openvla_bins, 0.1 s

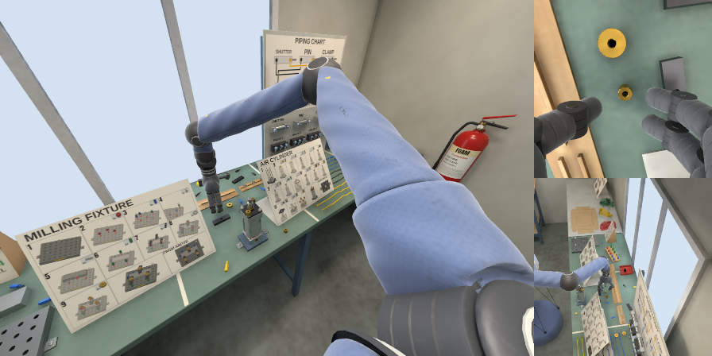R -242 126 849, 0 83 56, 34 53 -78, 42, tips 0 -33 176, 15 32 178, -15 31 178. Base. Camera 633, 0 -82 -57

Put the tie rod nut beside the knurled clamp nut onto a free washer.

128 130 129 128 128 128 64 128 131 128 128 124 128 128 125 128 128 128 128
